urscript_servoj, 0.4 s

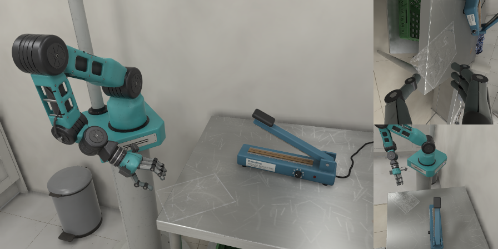R joints 137 53 144 -49 0 -114, -7 -337 63, 65 -43 -63, 55 -31 78, 56, tips 0 -36 122, 19 34 123, 0 35 123, -19 35 123. Camera -233 -1073 690, 37 79 -49, 89 -45 -5
servoj([2.3962, 0.9242, 2.5087, -0.8583, -0.0066, -1.9900])
rq_move(119)
set_thumb([0.000, -0.036, 0.122])
set_index([0.019, 0.034, 0.123])
set_middle([0.000, 0.035, 0.123])
set_ring([-0.019, 0.035, 0.123])

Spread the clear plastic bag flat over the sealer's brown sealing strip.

servoj([2.6604, 1.2455, 2.4200, -0.9811, 0.1333, -2.2415])
set_middle([0.000, 0.034, 0.123])
set_ring([-0.019, 0.034, 0.123])
